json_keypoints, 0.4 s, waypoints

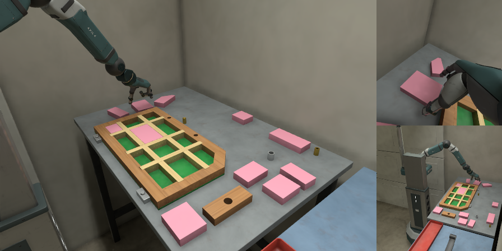R 295 -621 71, 31 -2 -95, -7 -100 0, 62, tips 15 -6 124, 15 99 125, 6 44 74. Base. Camera -747 -164 524, 72 -50 -48, -59 -81 -5
{"arm": {"points": [258.3, -617.9, 184.8, 298.3, -579.8, 70.7, 292.5, -661.3, 70.7], "thumb": [15.4, -5.5, 124.4], "index": [15.5, 98.7, 125.3], "middle": [6.3, 43.5, 74.0]}, "base": [0.0, 0.0, 0.000]}

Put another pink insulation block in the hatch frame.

{"arm": {"points": [284.0, -629.6, 167.0, 329.6, -592.2, 54.8, 322.4, -673.4, 54.5], "thumb": [15.5, -5.5, 124.4], "middle": [6.3, 43.5, 74.1]}, "base": [0.3, 0.0, 0.000]}
